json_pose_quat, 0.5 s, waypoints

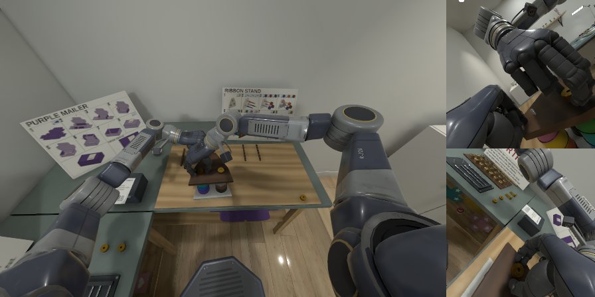R 445 25 165, 0 -1 -100, 0 100 -1, 31, tips 15 24 124, 24 69 125, 7 70 125, -10 40 66, -21 39 59. L 538 -15 156, -15 -56 -81, 21 78 -59, 0, tips 21 -44 80, 17 -47 124, 6 -44 75, -10 -40 66, -23 -38 59. Base. Camera 110 -12 643, 67 -10 -73, -15 -99 0
{"right": {"position": [0.445, 0.025, 0.165], "rotation": [0.001, -0.001, 1.000, -0.005], "gripper": 0.031, "thumb": [0.015, 0.024, 0.124], "index": [0.024, 0.069, 0.125], "middle": [0.007, 0.070, 0.125], "ring": [-0.010, 0.040, 0.066], "little": [-0.021, 0.039, 0.059]}, "left": {"position": [0.538, -0.015, 0.156], "rotation": [0.041, -0.125, -0.943, 0.305], "gripper": 0.000, "thumb": [0.021, -0.044, 0.080], "index": [0.017, -0.047, 0.124], "middle": [0.006, -0.044, 0.075], "ring": [-0.010, -0.040, 0.066], "little": [-0.023, -0.038, 0.059]}, "base": [0.000, 0.000, 0.000]}

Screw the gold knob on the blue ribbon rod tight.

{"right": {"position": [0.447, 0.026, 0.164], "rotation": [-0.001, -0.498, 0.867, -0.005], "gripper": 0.032, "thumb": [0.014, 0.023, 0.124], "middle": [0.006, 0.070, 0.125], "little": [-0.021, 0.039, 0.060]}, "left": {"position": [0.538, -0.014, 0.142], "rotation": [0.043, -0.124, -0.946, 0.296], "index": [0.019, -0.037, 0.120], "ring": [-0.010, -0.041, 0.066]}}
